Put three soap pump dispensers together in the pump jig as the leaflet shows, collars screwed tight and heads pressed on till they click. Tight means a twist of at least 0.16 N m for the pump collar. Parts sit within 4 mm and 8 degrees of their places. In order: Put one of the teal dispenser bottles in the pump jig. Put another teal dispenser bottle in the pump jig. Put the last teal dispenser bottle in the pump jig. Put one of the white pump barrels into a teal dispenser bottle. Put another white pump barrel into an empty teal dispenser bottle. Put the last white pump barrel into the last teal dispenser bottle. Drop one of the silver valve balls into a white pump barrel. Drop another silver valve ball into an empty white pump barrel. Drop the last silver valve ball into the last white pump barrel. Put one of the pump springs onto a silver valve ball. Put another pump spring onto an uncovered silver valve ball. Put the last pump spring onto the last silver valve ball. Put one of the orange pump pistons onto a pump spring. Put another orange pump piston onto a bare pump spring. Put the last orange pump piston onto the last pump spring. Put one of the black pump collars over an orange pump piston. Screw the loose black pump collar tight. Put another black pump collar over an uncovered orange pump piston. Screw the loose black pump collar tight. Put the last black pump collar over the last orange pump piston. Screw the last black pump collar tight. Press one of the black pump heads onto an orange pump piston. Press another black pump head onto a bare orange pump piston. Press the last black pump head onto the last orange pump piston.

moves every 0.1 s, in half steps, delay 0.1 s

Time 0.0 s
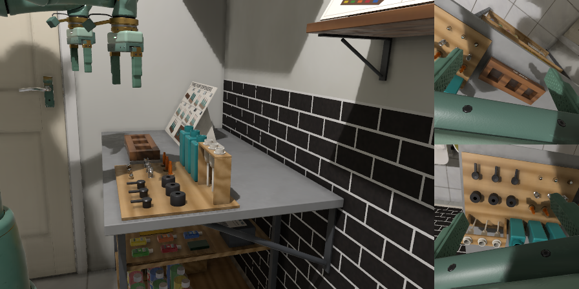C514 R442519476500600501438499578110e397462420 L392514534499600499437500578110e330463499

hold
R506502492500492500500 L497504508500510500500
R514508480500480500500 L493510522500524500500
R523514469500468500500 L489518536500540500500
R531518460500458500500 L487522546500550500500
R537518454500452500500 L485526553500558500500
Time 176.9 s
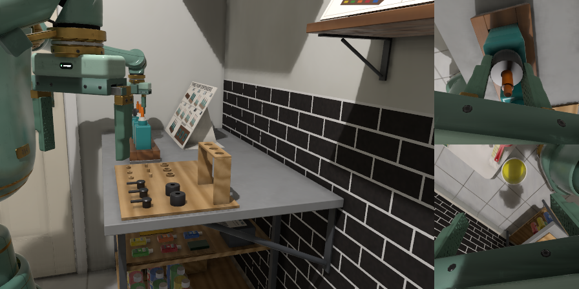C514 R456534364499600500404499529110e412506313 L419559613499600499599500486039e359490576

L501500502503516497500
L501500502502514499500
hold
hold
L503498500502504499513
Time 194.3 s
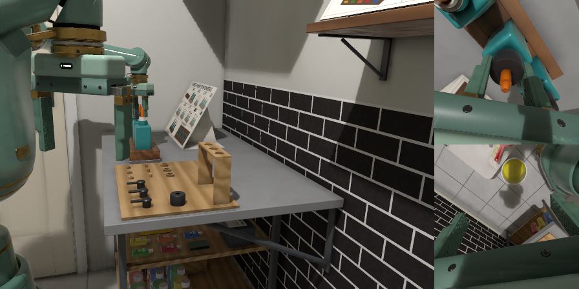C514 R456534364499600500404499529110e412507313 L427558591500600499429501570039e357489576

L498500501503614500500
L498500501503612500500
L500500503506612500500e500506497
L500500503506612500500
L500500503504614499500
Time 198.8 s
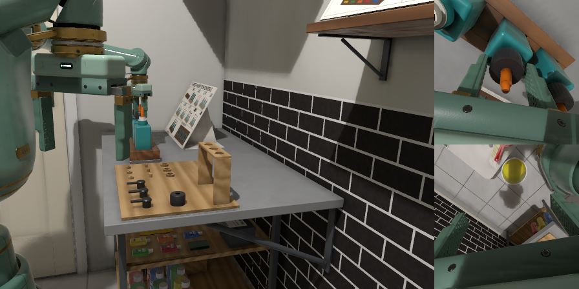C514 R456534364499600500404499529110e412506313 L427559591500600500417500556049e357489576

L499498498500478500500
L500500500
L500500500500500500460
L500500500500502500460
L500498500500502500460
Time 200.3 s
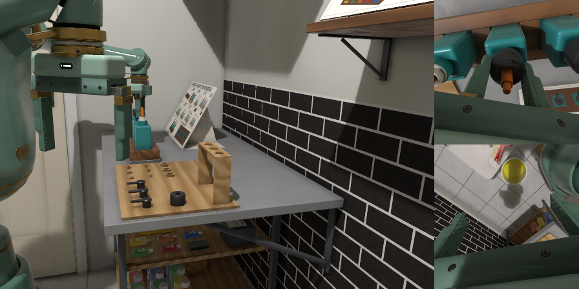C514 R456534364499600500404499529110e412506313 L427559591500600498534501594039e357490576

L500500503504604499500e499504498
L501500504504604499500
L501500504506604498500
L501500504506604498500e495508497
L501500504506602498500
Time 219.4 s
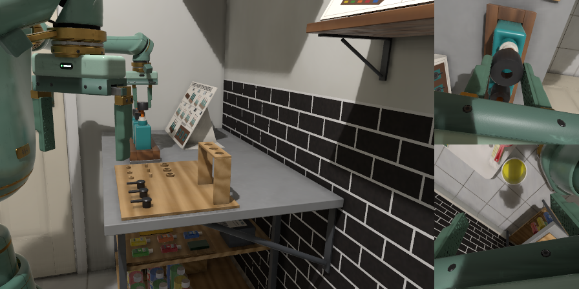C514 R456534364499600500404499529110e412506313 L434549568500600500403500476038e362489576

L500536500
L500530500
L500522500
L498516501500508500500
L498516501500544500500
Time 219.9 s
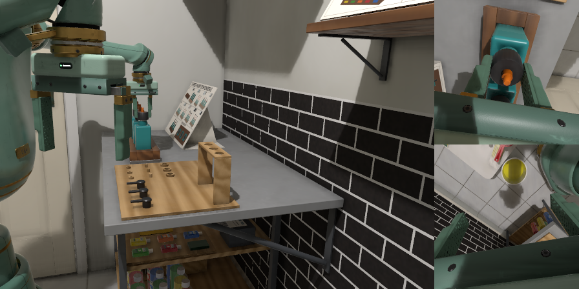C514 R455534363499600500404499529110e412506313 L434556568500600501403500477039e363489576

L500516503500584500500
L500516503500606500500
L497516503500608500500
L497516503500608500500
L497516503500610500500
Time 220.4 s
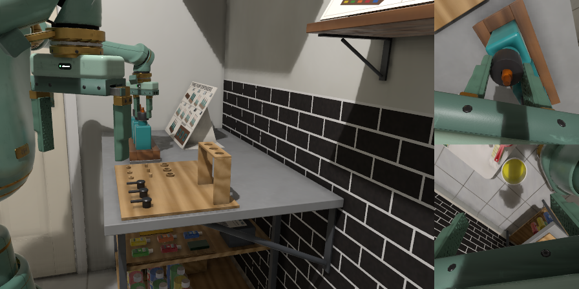C514 R455534363499600500404499529110e412507313 L434556568500600501416499555039e363488576

L497516503500610500500
L498516501499610498500
L500516503500610500500
L500518503498610501500
L498516501498610501500
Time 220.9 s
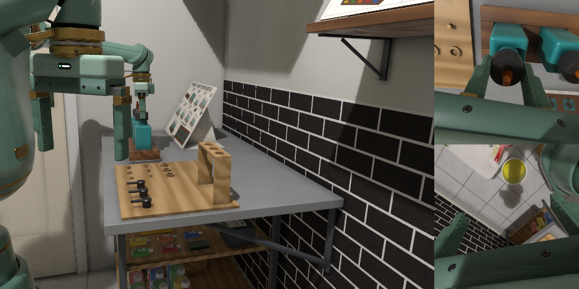C514 R455534364499600500404499529110e412506313 L434556568501600502503498600039e363488576

L498518501498610501500
L498518501498610501500
L496518501500610503500e500504497
L496518501501610504500e500506497
L498514501500608503500e504504499
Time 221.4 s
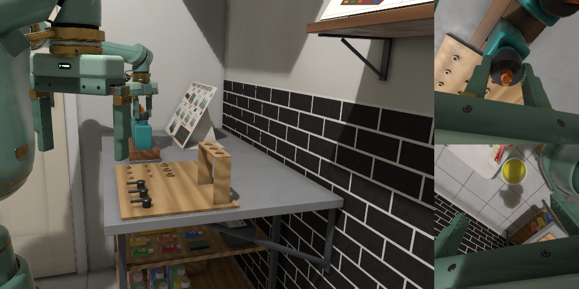C514 R456534364499600500404499529110e412507313 L434558568500600500591500541039e363489576

L501502502502608499500e500502500
L500502500503610497500
L500502500503610497500
L501502502503610497500
L501502502503610497500
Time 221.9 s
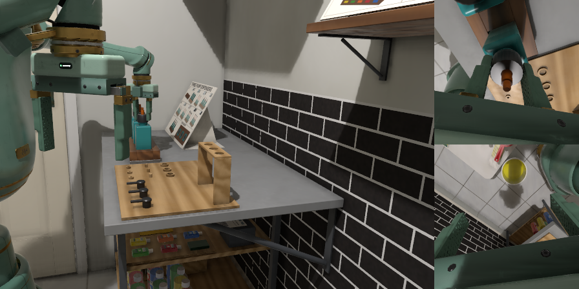C514 R456534364499600500404499529110e412506313 L433558568499600500589501454039e363488576

L501502502503610497500
L501502502500610497500
L501502502500608497500
L501502502503608497500
L501502502503602497500
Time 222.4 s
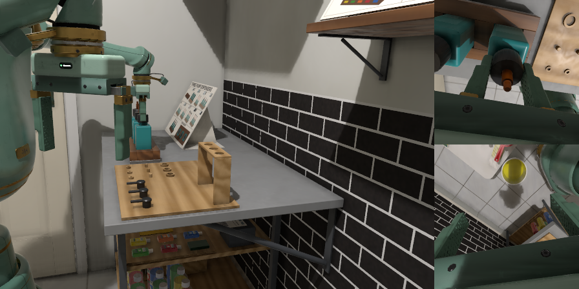C514 R455534364499600500404499529110e412506313 L433558568499600500508500400039e363488576

L501502502500564497500
L501502502500524497500
hold
hold
L500502500500498497510
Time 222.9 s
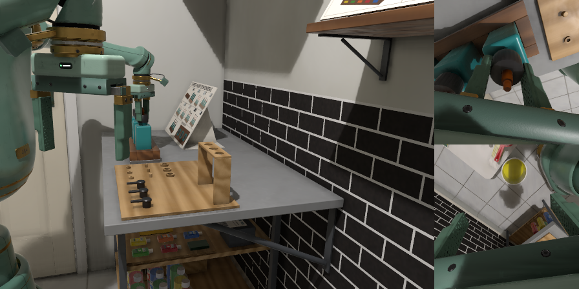C514 R455534364499600500404499529110e412506313 L433558568499600500469499405039e363488576

hold
hold
L500498500502500499500
L500498500502494499500
L500498500500456500500
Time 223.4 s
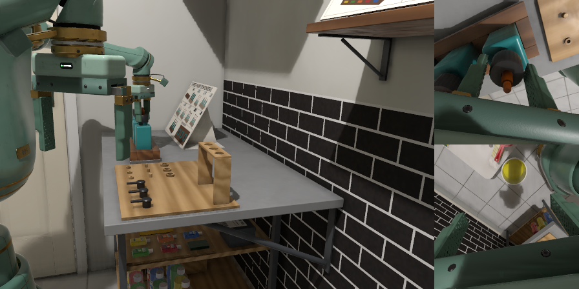C514 R456534364499600500404499529110e412506313 L434558568500600500469500405049e363488576

L500498500499416498500
L500498500499398498500
L497500500498396501500
L500500500498396501500e499504498
L500500500499396498500
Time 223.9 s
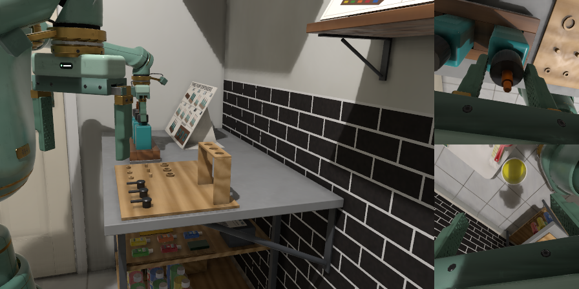C514 R456534364499600500404499529110e412507313 L433558568500600500547500412049e363488576

L500498500499394498500
L500498500498394501500
L499500498498396501500
L500500500497394500500
L500500500499394498500
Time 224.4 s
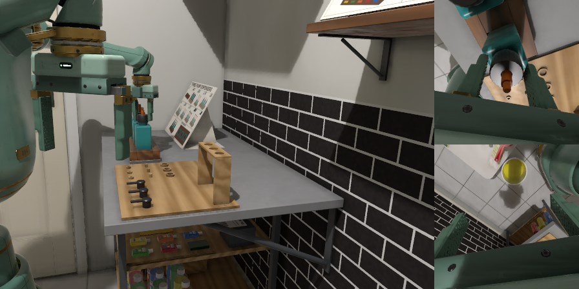C514 R456534364499600500404499529110e412507313 L434558568500600500600500500049e363488576

L498500501498396501500
L500498500498396501500
L500498500497394500500
L499500498499394498500
Re498500501 L499500498500396500500e500506500
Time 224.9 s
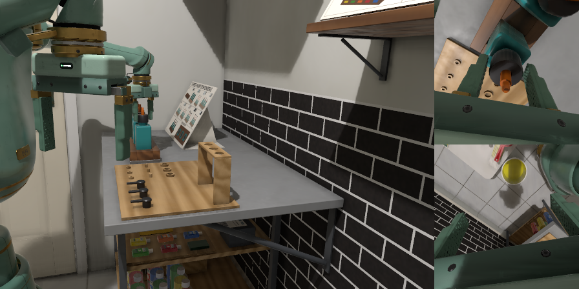C514 R456534364499600500404499529110e412507313 L434558568500600500564500577049e363487576

L500500500498394501500
L501498502497394500500
L497502500497396500500
L499498498499396498500
L499498498498396501500
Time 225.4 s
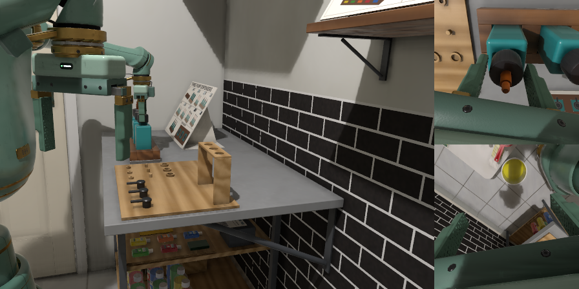C514 R456534364499600500404499529110e412507313 L434558568500600500471500596049e363488576

L500498500498394501500
L500500500499394498500
L500500500499402498500
L498498501499438498500
hold
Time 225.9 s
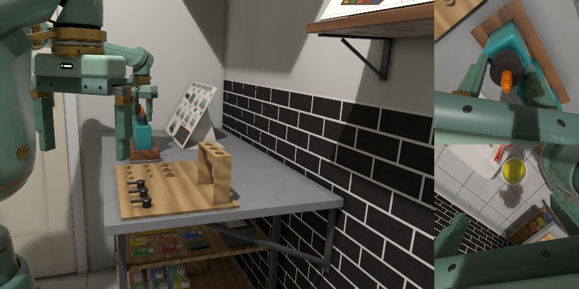C514 R456534364499600500404499529110e412507313 L434558568500600500405500532049e363487576

L500500500500498500500
L500500500500500500460
L500500500500500500460
L499498498500502500460
L499498498500502500490
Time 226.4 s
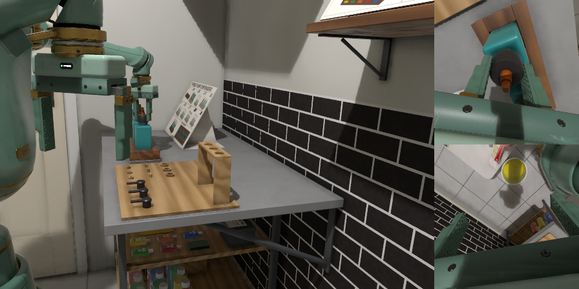C514 R456534364499600500404499529110e412507313 L434558568500600500405500531039e363487576

L500498500500508500490
L500500500500546500490
Re500498500 L500500500501588502500e500506500
L500500500503608500500
L500500500503610500500
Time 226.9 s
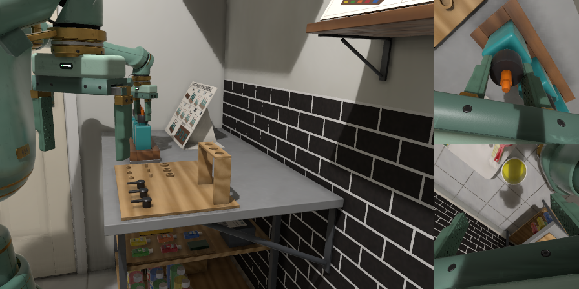C514 R456534364499600500404499529110e412506313 L434558568500600500427500569039e363488576

L498500501503612500500
L498500501503614500500
L498500501503612500500
L501500502504612499500
L501500502504612499500
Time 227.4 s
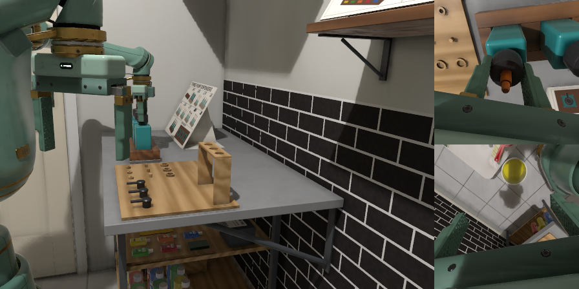C514 R456534364499600500404499529110e412506313 L434559568500600499523501597039e363487576

L501500502504612499500
L500500503503614497500
Re500498500 L500500503503612497500e494508500
L501500502503612497500
L503500500503612497500
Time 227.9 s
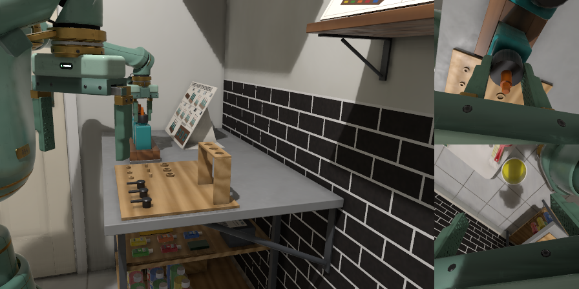C514 R456534364499600500404499529110e412506313 L433559568499600499596501529039e364488576

L503500500503612497500
L503500500502610496500
L501500502502612496500
L502500499502614496500
L502500499502612496500
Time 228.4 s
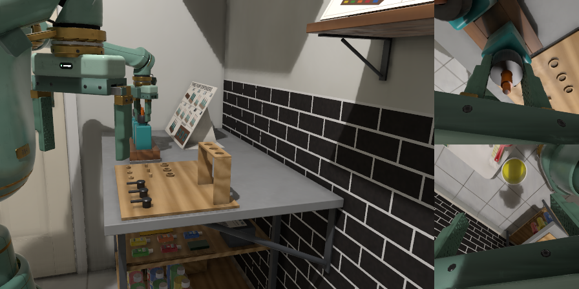C514 R456534364499600500404499529110e412506313 L433559568498600500573501431039e364488576

L502500499502604496500
L503500500499566496500
hold
L502498499500504497500
hold
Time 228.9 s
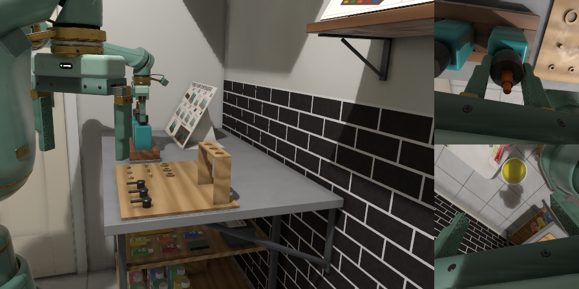C514 R456534364499600500404499529110e412506313 L433559568499600500521500402039e364488576

hold
L501500502499498498510
hold
hold
hold
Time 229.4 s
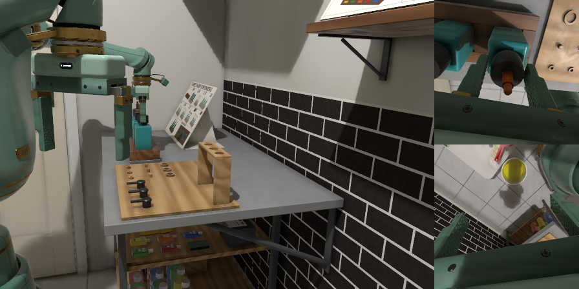C514 R456534364499600500404499529110e412506313 L434559568499600500521500402049e364488576

L499498498502498499500
L499498498500464500500
L500500500499420498500
L500500500499398498500
L497500500497392500500
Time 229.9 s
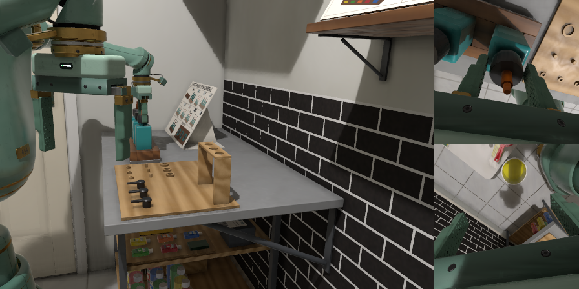C514 R456534364499600500404499529110e412506313 L434559568500600500556500417049e363487576

L498498501497390500500
L500498500498390501500
L500500500498392501500
L500500500500392500500
L499500498500390500500
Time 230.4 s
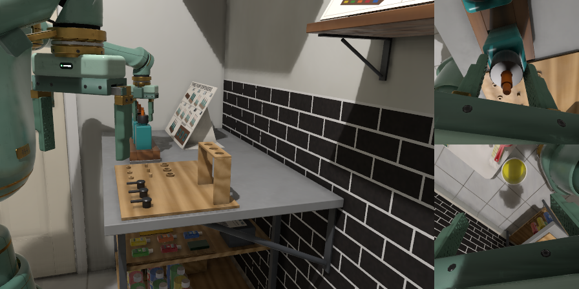C514 R456534364499600500404499529110e412506313 L434559568500600500599500514049e363487576

L499498498497392500500
L500498500497392500500
L498500501497390500500
L500500500498390501500e499504498
L500500500498392501500
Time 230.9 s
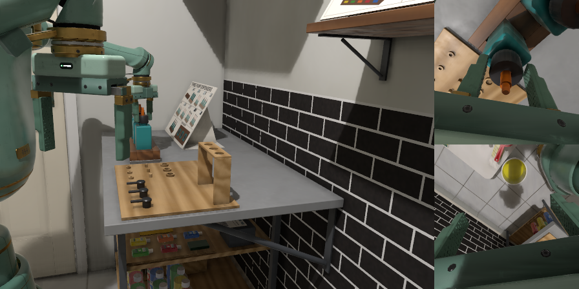C514 R456534364499600500404499529110e412506313 L434559568500600500539500592049e363487576

L500498500500392500500
L499498498499392498500
L497500500499390498500
L498500501497394500500
L500500500497428500500
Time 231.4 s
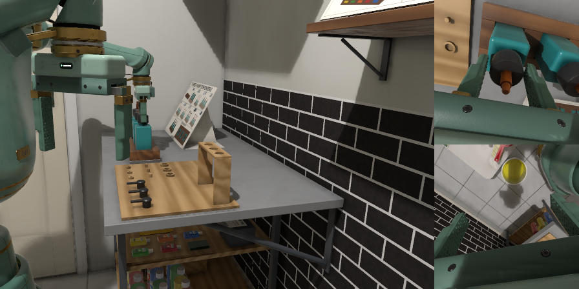C514 R456534364499600500404499529110e412506313 L434559568500600500451500587049e363487576

L500498500500470500500
hold
L499500498500502500460
L500500500500502500460
L500500500500500500490
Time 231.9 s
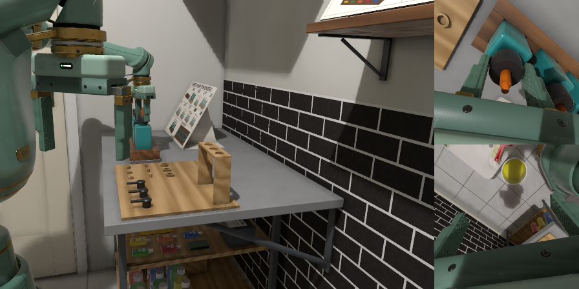C514 R456534364499600500404499529110e412506313 L434559568500600500433500574039e363487576

L500500500500500500490
L500500500500504500490
L500500500500536500500
L500500500500576500500
L500500500500598500500
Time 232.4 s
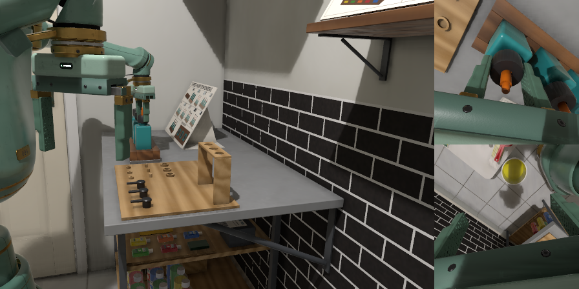C514 R456534364499600500404499529110e412506313 L434559568500600500456500590039e364487576

L500500500502602499500
L500500500502604499500
Re498500501 L500500500502604499500e497508500
L500500500503604500500
L500500500503606500500
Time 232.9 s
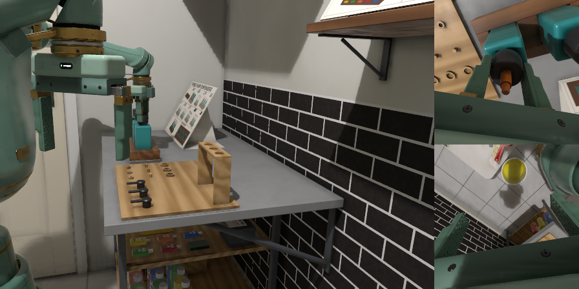C514 R456534364499600500404499529110e412506313 L434559568500600499539501592039e364487576

L500502500502606499500
L500500500503604497500
L500500500503604497500
L501500502503604497500
L501500502503604497500
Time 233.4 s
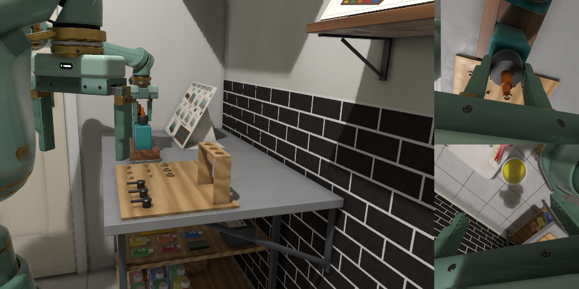C514 R456534364499600500404499529110e412506313 L433559568499600499598501519039e364487576

L501500502503604497500
L501500502503604497500
L503500500502604496500
L503500500502604496500
L503500500500600497500
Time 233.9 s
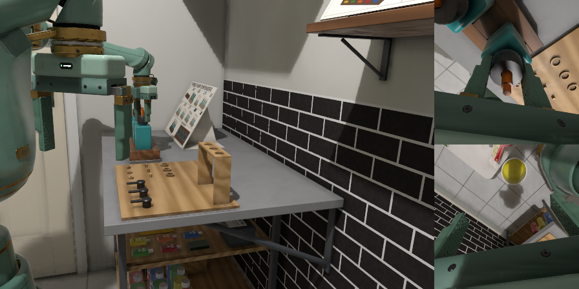C514 R456534364499600500404499529110e412506313 L433559568499600500563501423039e364487576

L502500499500568497500
L500500500500528497500
L500500500
hold
L500500500499502498500
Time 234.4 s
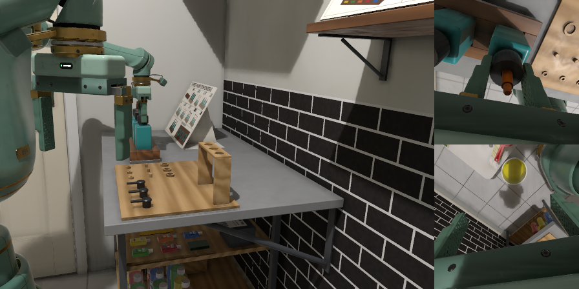C514 R456534364499600500404499529110e412506313 L434559568499600500537500407039e364487576

L500500500500534500500
L500500500502572499500
L500500500502562499500
hold
hold
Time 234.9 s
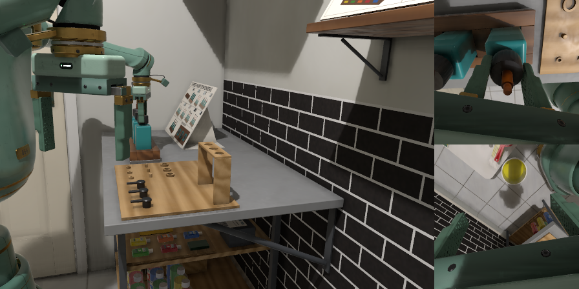C514 R456534364499600500404499529110e412506313 L434559568499600500500500400039e364487576

hold
L500500500500518497500
L500500500502532499500
L500500500500524500500
hold
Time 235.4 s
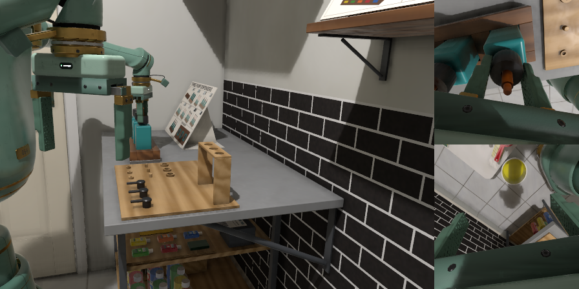C514 R456534364499600500404499529110e412506313 L434559568500600500485500401039e364487576

hold
L500500500502518499500
L500500500502532499500
L500500500500524500500
hold
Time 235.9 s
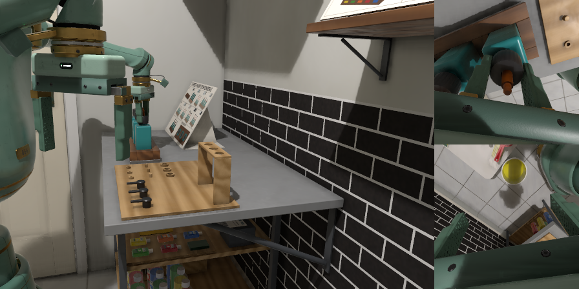C514 R456534364499600500404499529110e412506313 L434559568499600500470500405039e364487576

hold
L500500500502500499510
hold
hold
hold
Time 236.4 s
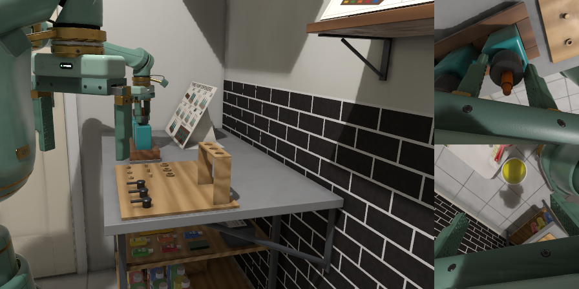C514 R456534364499600500404499529110e412506313 L434560568500600500469500405049e364487576

L499498498499492498500
L500498500499454498500
L500500500498412501500
L500500500498392501500
L500498500499390498500
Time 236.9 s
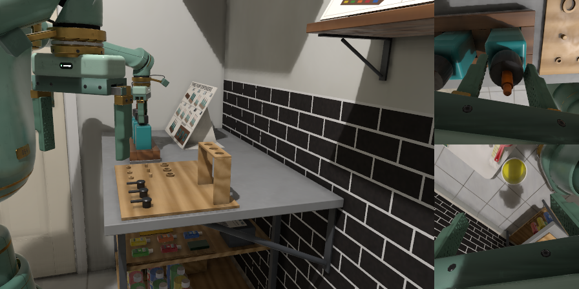C514 R456534364499600500404499529110e412506313 L434560568500600500523500403049e364486576

L499498498499388498500
L499498498497388500500
L500500500498388501500
L498500501498388501500
L498500501500388500500
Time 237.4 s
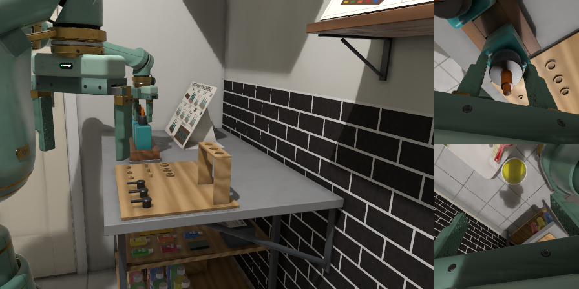C514 R456534364499600500404499529110e412506313 L434559568500600500598500482049e364486576

L500498500499396498500
L500498500499434498500
hold
hold
L499500498498500501460
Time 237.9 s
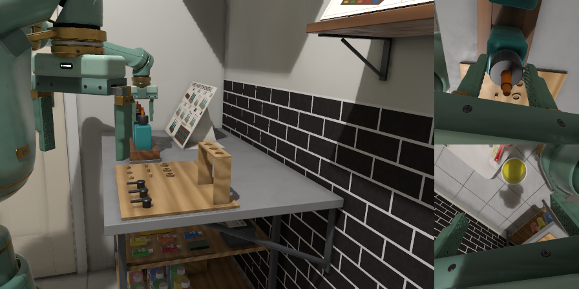C514 R456534364499600500404499529110e412506313 L434559568501600500598500521049e364486576

L499500498500500500460
L500500500500500500460
hold
L500500500500504500500
L500500500501518502500
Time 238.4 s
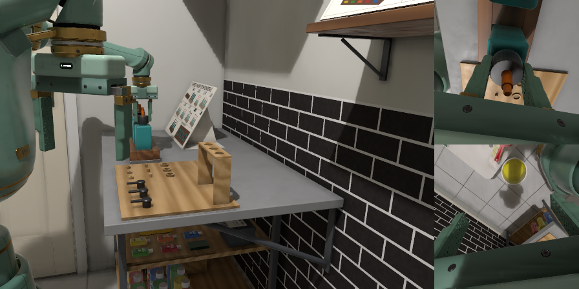C514 R456534364499600500404499529110e412506313 L434559568500600499598500520039e364486576

L500500500501530502500
L498500501502524499500
hold
hold
L500500500501500502500
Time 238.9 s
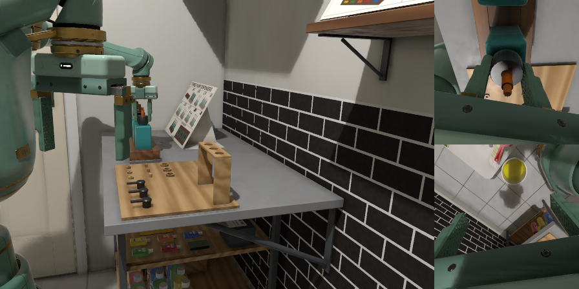C514 R456534364499600500404499529110e412506313 L434559568500600499600500505039e364486576

hold
hold
L498500501500538500500
L498500501502572499500
L500500500503554500500
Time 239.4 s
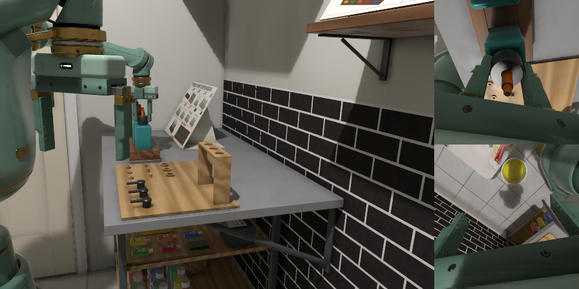C514 R456534364499600500404499529110e412506313 L434559568500600499597499474039e364486576

hold
hold
hold
L500500503502538499500
L500500503502572499500
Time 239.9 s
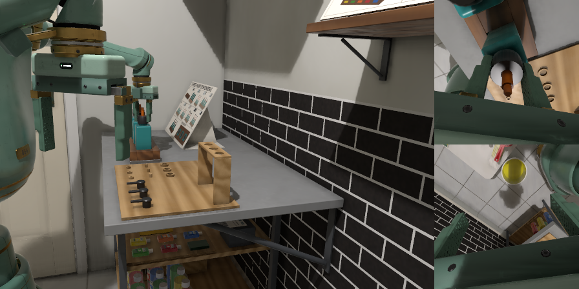C514 R456534364499600500404499529110e412506313 L434559568500600499588500453039e364486576

L500500500502554499500
L500500500502518499500
hold
L500500500502500499500
L500500500502506499500
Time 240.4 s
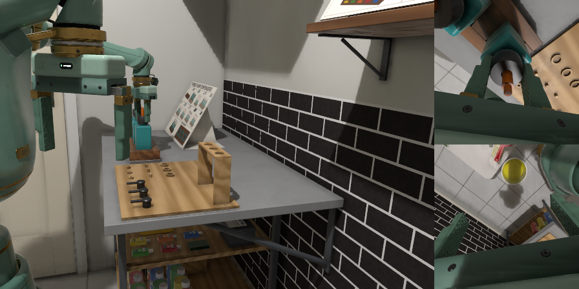C514 R456534364499600500404499529110e412506313 L434559568500600499580500440039e364486576

L501500502502538499500
L501500502502568499500
L500500500502552499500
L500500500502520499500
hold
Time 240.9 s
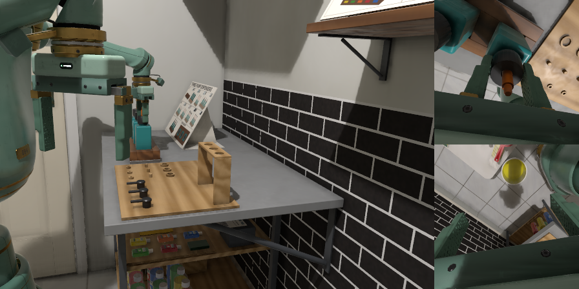C514 R456534364499600500404499529110e412506313 L434559568500600499554500416039e364486576

hold
L501500502502538499500
L501500502502570499500
L500500500502554499500
L500500500
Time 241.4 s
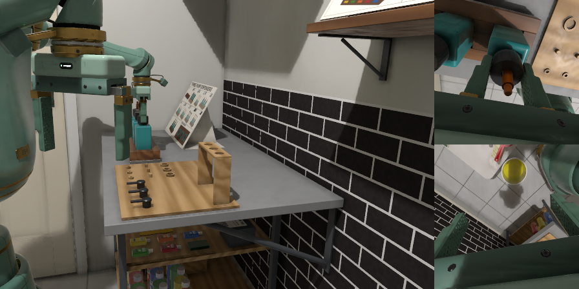C514 R456534364499600500404499529110e412506313 L434560568499600499524499403039e364486576

hold
hold
L500500500502520499500
L500500500502536499500
L500500500502526499500
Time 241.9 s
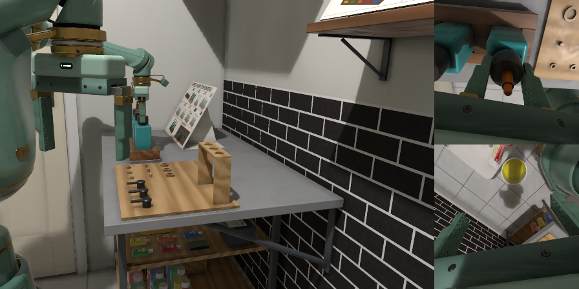C514 R456534364499600500404499529110e412506313 L434560568499600499507499400039e364485576

hold
hold
L501500502502540499500
L501500502503572497500
L501500502503552497500
